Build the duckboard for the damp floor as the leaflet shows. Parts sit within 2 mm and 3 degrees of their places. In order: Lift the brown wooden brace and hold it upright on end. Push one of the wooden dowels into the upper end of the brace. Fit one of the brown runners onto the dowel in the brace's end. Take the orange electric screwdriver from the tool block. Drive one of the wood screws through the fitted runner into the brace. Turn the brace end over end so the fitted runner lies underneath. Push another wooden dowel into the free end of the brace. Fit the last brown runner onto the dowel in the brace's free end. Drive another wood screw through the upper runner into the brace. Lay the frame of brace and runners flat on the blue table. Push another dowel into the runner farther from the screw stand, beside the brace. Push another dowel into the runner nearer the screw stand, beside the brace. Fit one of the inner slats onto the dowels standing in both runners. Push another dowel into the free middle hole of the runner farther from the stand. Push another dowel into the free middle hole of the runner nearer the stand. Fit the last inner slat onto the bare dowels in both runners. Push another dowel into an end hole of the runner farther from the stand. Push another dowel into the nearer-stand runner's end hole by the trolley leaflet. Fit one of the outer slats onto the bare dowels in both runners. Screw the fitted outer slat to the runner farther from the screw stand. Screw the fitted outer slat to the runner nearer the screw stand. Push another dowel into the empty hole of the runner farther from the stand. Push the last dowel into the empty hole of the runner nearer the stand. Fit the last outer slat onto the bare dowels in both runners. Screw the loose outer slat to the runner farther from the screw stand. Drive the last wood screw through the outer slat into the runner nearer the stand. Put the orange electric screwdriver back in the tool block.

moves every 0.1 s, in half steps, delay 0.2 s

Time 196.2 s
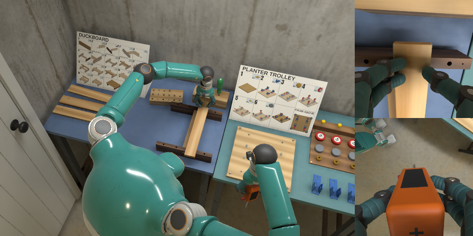C555 R566775365501600501596499528035t500475644i512527646m488527646e572735294 L535846514502600501596499472020t500519645i512482646m488482646e465767494

Lm500501501
hold
Lt500498499i500501500
Lt500493498i500505499m500504499
L499526501t500488496i500509498m500508498
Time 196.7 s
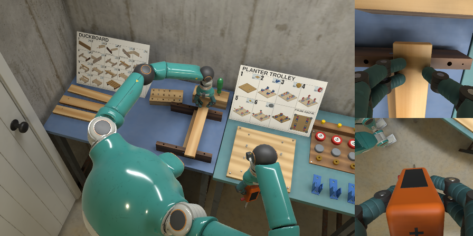C555 R566775365501600500596499528035t500475644i512527646m488527646e572735294 L535846514502600501596499472021t500519645i512482646m488482646e465767494

L500530500t500484494i500512496m500511497
L499530499t500490496i500508498
L500532497t500499500i500502500m500504500
Lt500506503i500496503m500498503
Lt500509504i500494504m500495504
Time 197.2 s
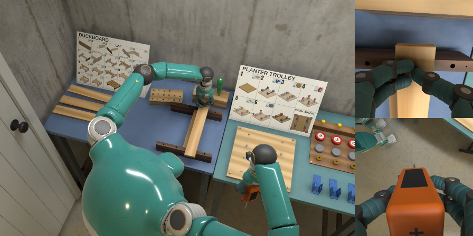C555 R566775365501600500596499528035t500475644i512527646m488527646e572735294 L534847514501600502596499472000t500505639i512492642m488491641e465768494

Lt500510504i500493504m500494504
Lt500510504i500493504
L504530496t500511505i500492504m500493505
L504534496
L503540497i500492504
L500542497t500510504m500494504
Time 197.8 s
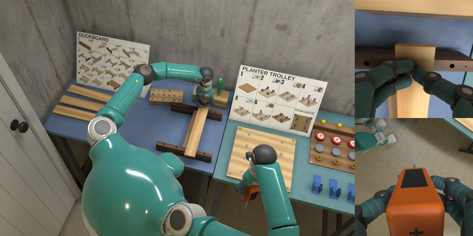C555 R566775365501600501596499528035t500475644i512527646m488527646e572735294 L535847514502600502596499472001t500508641i512490642m488489642e465768494

hold
hold
L500534497
L500528497t500510505
L500522497
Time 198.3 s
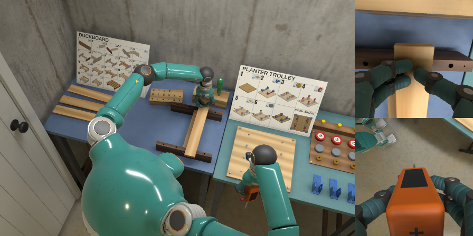C555 R566775365501600500596499528035t500475644i512527646m488527646e572735294 L535847514502600501596499472002t500508640i512490642m488489642e465768494

L500518497
L499518499i500493504m500494504
L497520500
L496520501
L496520504
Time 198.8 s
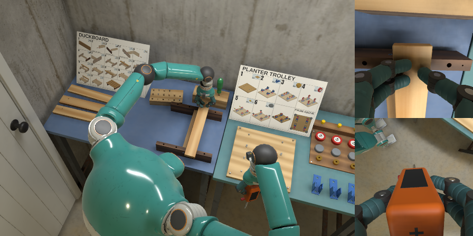C555 R566775365501600501596499528035t500475644i512527646m488527646e572735294 L535846514502600501596499472009t500514644i512489644m488488643e465767494

hold
L494520506
hold
hold
L496522504
